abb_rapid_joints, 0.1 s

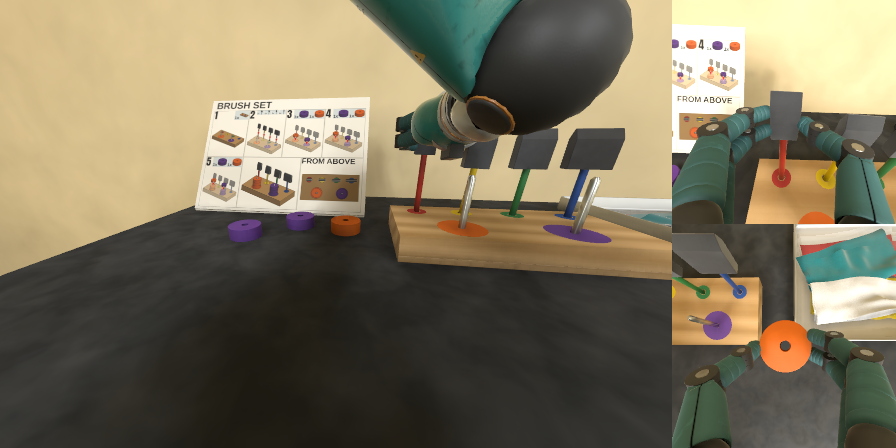R joints 94 132 -73 124 100 -55 115, 416 -486 175, 47 -4 -88, -9 -100 0, 48, tips 0 -32 145, 12 33 147, -12 32 146. L joints 133 13 -111 97 -154 88 38, 580 -148 166, 98 -13 -15, -13 -99 -2, 27, tips 0 23 145, 12 -21 146, -12 -21 146. Torso joints 411. Base. Head 0 20. Camera 193 0 160, 94 0 -34, 0 -100 0
T_ROB_R: MoveAbsJ [93.7,131.6,-73.2,124.0,99.9,-55.5,114.9], vmax, fine, tool0;
T_ROB_R: g_MoveTo 47.7;
T_ROB_R: Set_thumb [0.0,-32.3,145.3];
T_ROB_R: Set_index [11.5,32.7,146.8];
T_ROB_R: Set_middle [-11.5,32.3,146.3];
T_ROB_L: MoveAbsJ [133.3,12.8,-110.7,96.9,-154.2,87.8,38.2], vmax, fine, tool0;
T_ROB_L: g_MoveTo 26.7;
T_ROB_L: Set_thumb [0.0,23.1,144.8];
T_ROB_L: Set_index [11.5,-20.7,146.1];
T_ROB_L: Set_middle [-11.5,-20.5,146.5];
Set_torso [410.6];
Set_base [0.0,0.0,0.0];
Set_head [0.0,20.1];

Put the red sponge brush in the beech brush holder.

T_ROB_R: MoveAbsJ [93.9,131.8,-73.0,124.0,100.1,-55.7,114.7], vmax, fine, tool0;
T_ROB_R: g_MoveTo 33.3;
T_ROB_R: Set_thumb [0.0,-15.4,141.3];
T_ROB_R: Set_index [11.5,17.9,143.8];
T_ROB_R: Set_middle [-11.5,18.4,143.4];
T_ROB_L: MoveAbsJ [135.0,11.8,-112.9,96.7,-152.8,87.0,40.4], vmax, fine, tool0;
T_ROB_L: g_MoveTo 11.8;
T_ROB_L: Set_thumb [0.0,7.8,139.4];
T_ROB_L: Set_index [11.5,-9.4,142.3];
T_ROB_L: Set_middle [-11.5,-7.7,142.5];
Set_torso [409.5];
Set_base [0.0,-0.1,0.0];
